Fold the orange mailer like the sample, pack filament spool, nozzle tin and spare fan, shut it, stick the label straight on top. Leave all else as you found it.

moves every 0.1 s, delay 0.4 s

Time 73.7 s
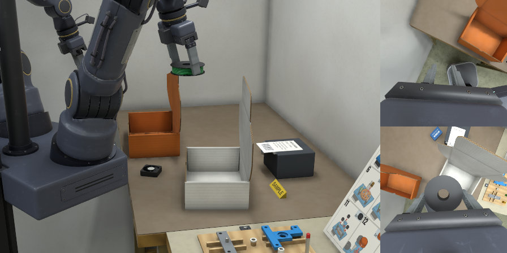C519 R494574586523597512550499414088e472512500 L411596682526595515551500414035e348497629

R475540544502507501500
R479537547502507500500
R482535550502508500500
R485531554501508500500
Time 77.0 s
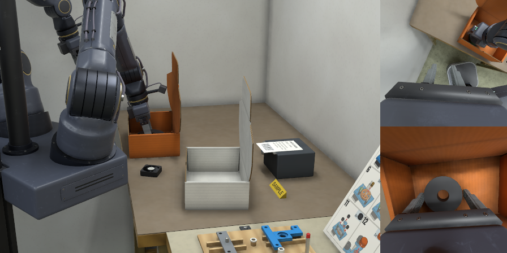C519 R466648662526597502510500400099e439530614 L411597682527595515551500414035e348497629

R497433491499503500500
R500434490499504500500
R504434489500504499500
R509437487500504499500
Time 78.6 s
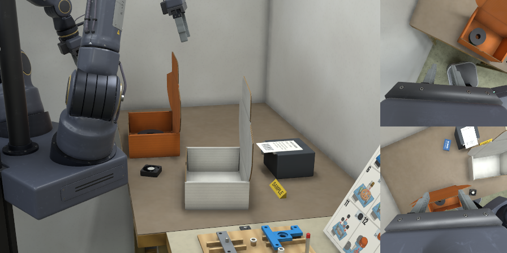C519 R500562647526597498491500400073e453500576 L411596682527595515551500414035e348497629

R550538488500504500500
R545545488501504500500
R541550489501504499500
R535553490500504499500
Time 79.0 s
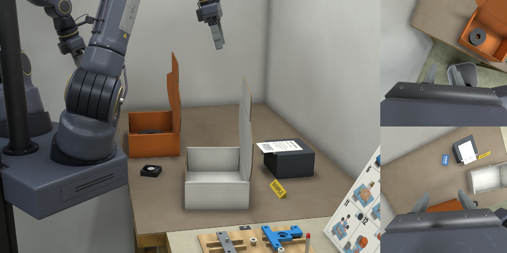C519 R526569643525597496485499401073e464504581 L411596682527595515551500414035e348497629

R532555491500504499500
R529557491501504500500
R526559491501504500500
R524560491500504500500
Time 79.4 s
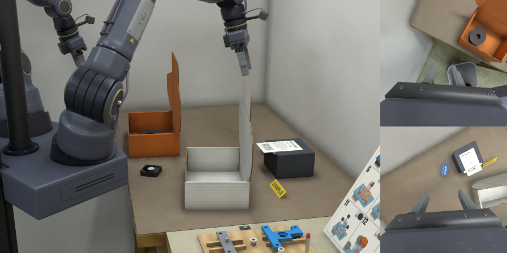C519 R545589639525597494479500402073e475512587 L411596682527595515551500414035e348497629

R521560492500504499500
R517554493501504499500
R513546494501503500500
R510533495500502500500
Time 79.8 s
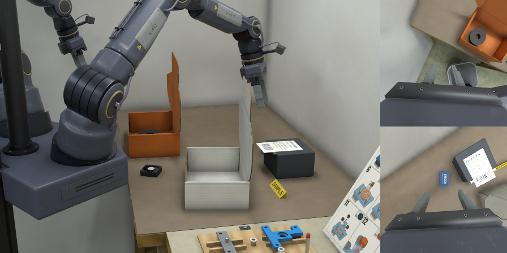C519 R557614635525597493473500404073e486523593 L411596682527595515551500414035e348497629

R507524496
R503512498
R500503499
hold
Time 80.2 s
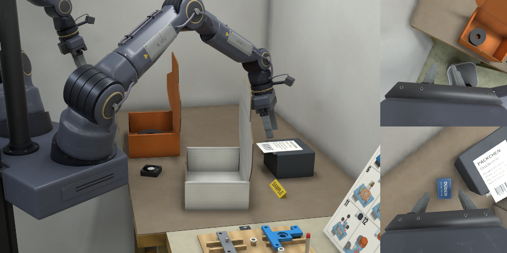C519 R564636633524597492468500405073e494537598 L411596682527595515551500414035e348497629

hold
hold
R500508498500503500500
R500516497500505500500
R500519498
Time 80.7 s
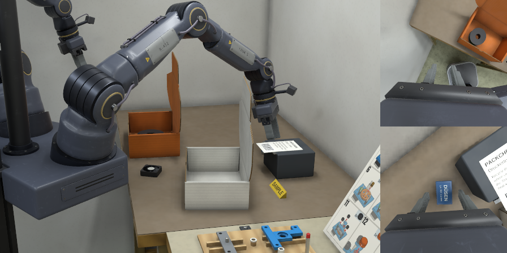C519 R565641632524597491468500405073e497542599 L411596682527595515551500414035e348497629

R499515499
R499509499
R499503499
hold
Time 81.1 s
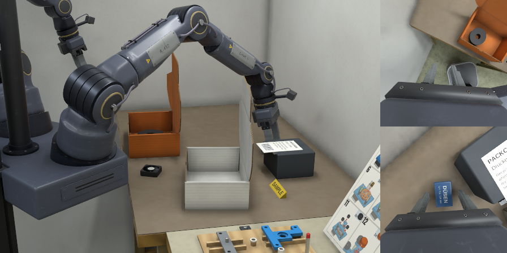C519 R566645632524597490464499407073e497545600 L411596682527595515551500414035e348497629

R499499499501500500472
hold
hold
hold
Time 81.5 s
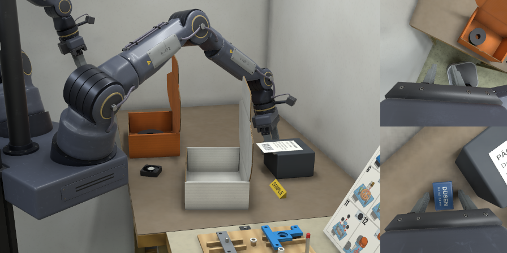C519 R566649632524597490464499407073e498547601 L411596682527595515551500414035e348497629

hold
hold
hold
hold
R500498499500500500497
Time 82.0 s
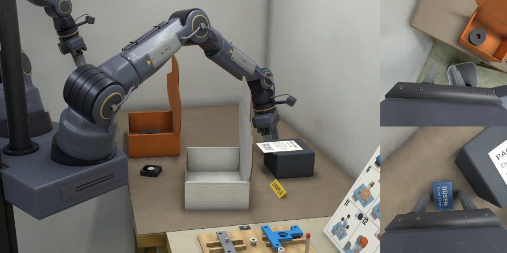C519 R565649632524597491464500407073e498547601 L411596682527595515551500414035e348497629

R500493499
R499486500
R497475499
R496468499
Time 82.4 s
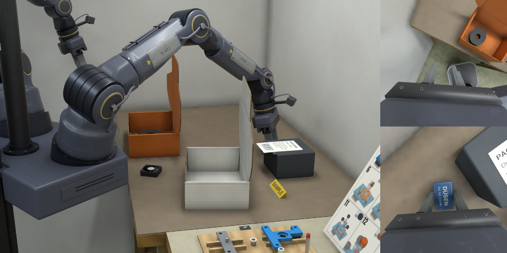C519 R565649632524597491464500407047e498547601 L411596682527595515551500414035e348497629

R497476499
R498491499
hold
hold
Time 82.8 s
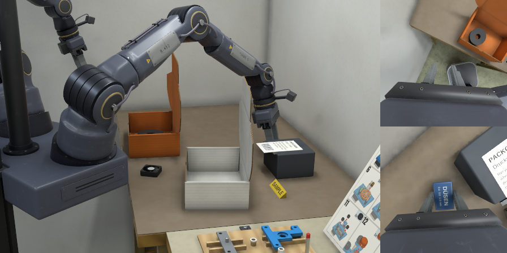C519 R565643632524597491464500407047e497543600 L411596682527595515551500414035e348497629

R495485500500499500496
R490469501500498500500
R484452501500497499500
R479443502500496500500
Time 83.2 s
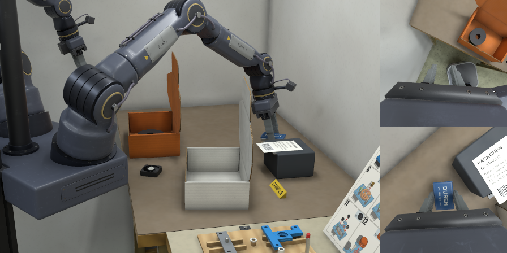C519 R564637632524597491464500407047e495540599 L411596682527595515551500414035e348497629

R476438502500495500500
R474438502499495500500
R472441502499496500500
R469442503500496501500
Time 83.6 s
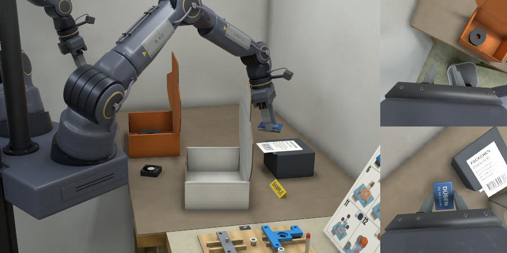C519 R561626632525597491466500406047e491531596 L411596682527595515551500414035e348497629

R466444503500496501500
R462445503500495500500
R458450502499495500500
R453453502500496500500
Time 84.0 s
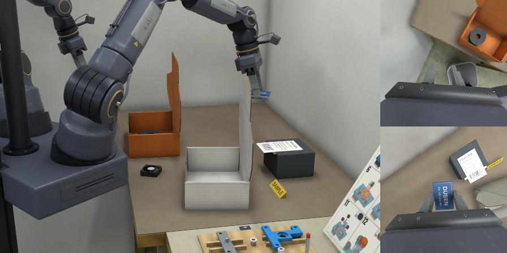C519 R550600633526596493473500404047e480516589 L411596682527595515551500414035e348497629

R449459502500496500500
R444466503500496500500
R440475503499496501500
R436483502499495501500
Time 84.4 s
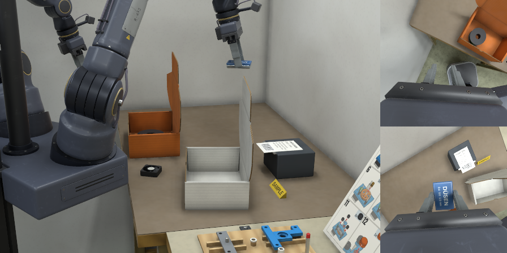C519 R534577635526597495480500402047e469505579 L411596682527595515551500414035e348497629

R435494502500495500500
R436504502500496500500
R439516502500496501500
R443528502500495501500
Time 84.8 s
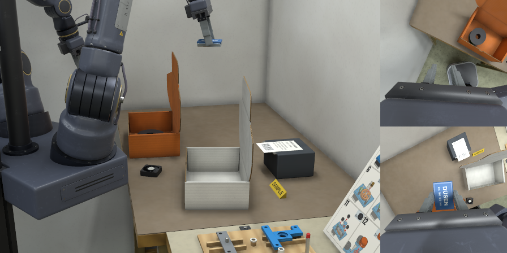C519 R511563636526597496486500401047e459498570 L411596682527595515551500414035e348497629

R451540502500495500500
R459549501500495500500
R470556501500495501500
R478561501500495501500
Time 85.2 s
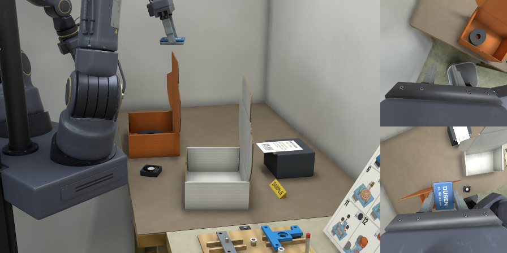C519 R484564637526596498492500400047e451495563 L411596682527595515551500414035e348497629

R487563501501496500500
R492564500501496500500
R497564500501495501500
R500564500500495501500
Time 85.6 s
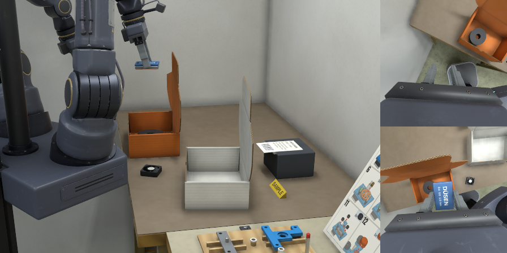C519 R467584638526596499500499400047e445496567 L411596682527595515551500414035e348497629

R503564500500497500500
R505562499501498500500
R504556499501499500500
R503546499
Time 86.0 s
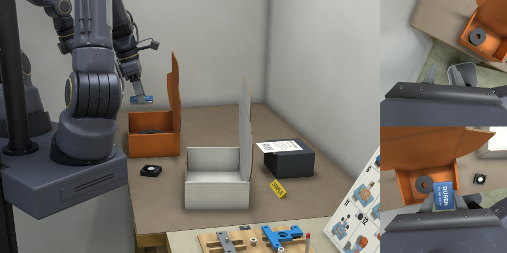C519 R463612639526597501506500400047e441501582 L411596682527595515551500414035e348497629

R501532499
R501518499501500500511
R500507499
R500501498500500500500
